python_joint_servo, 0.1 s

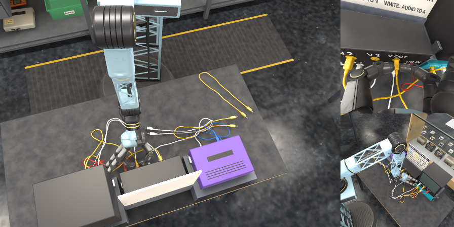R joints -2 66 2 116 -4 -54 77, 784 61 93, 78 11 -62, 25 -96 15, 9, tips 0 -19 157, 30 126 155, 0 14 160, -30 127 155. Torso joints 765. Base. Camera 1095 138 1374, -41 5 -91, 0 100 6
arm.servo_j([-0.037, 1.148, 0.027, 2.024, -0.067, -0.934, 1.344])
arm.gripper.move(0.009)
arm.move_thumb(0.000, -0.019, 0.157)
arm.move_index(0.030, 0.126, 0.155)
arm.move_middle(0.000, 0.014, 0.160)
arm.move_ring(-0.030, 0.127, 0.155)
torso.move(0.765)
base.move(0.000, 0.000, 0.000)

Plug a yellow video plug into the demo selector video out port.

arm.servo_j([-0.038, 1.147, 0.026, 2.025, -0.069, -0.932, 1.342])
arm.gripper.move(0.010)
arm.move_thumb(0.000, -0.020, 0.157)
arm.move_middle(0.000, 0.013, 0.159)
